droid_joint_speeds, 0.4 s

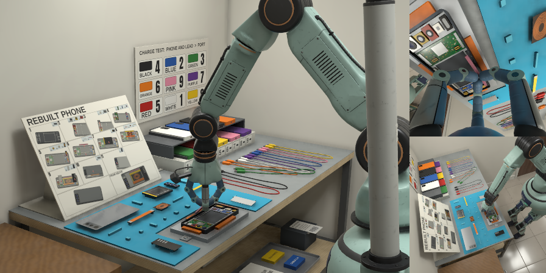R joints -6 29 116 -24 27 84, 445 6 33, 8 -17 -98, 55 -81 18, 3, tips 0 -8 133, 10 6 134, -7 4 132. Torso joints 290. Base. Camera -320 1192 614, 53 -81 -26, -84 -55 1

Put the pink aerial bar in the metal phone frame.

[0.01, 0.15, -0.27, 0.28, 0.38, -0.21, 1.00, 0.000, 0.000, 0.000, 0.000, 0.000, 0.000, 0.000, 0.000, 0.000, 0.000, 0.000, 0.000, 0.000]
